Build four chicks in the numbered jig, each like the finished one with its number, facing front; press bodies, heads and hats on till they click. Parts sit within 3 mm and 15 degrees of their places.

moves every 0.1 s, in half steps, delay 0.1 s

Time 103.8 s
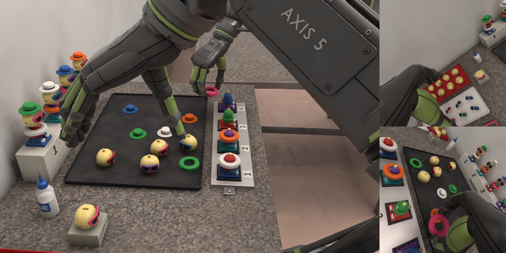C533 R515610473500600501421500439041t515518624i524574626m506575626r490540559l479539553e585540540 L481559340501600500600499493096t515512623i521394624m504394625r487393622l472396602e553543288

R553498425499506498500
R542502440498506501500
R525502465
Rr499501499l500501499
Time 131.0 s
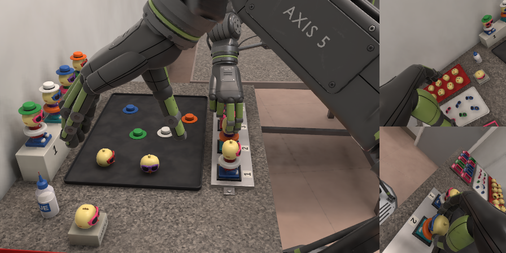C533 R524612433498600500502500400035t515520624i524571625m507570625r490543556l478542550e551539521 L481559340501600500600499493096t515512623i521394624m504394625r487393622l472396602e553542288

R503494501
R503492501
R503492501
hold
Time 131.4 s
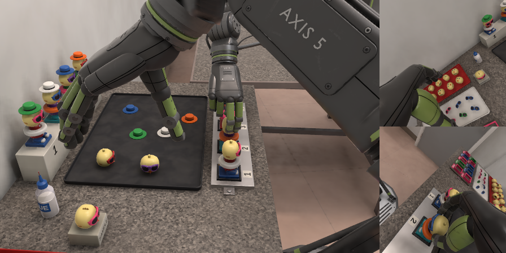C533 R524611433499600500502500400035t515521624i524571625m507571625r490543556l478542550e551539521 L481559340501600500600499493096t515512623i521394624m504394625r487393622l472396602e553542288

hold
hold
R501500502
R501502502t502524494i498488497m499488496
R503502501t501508499i499496500m500496499
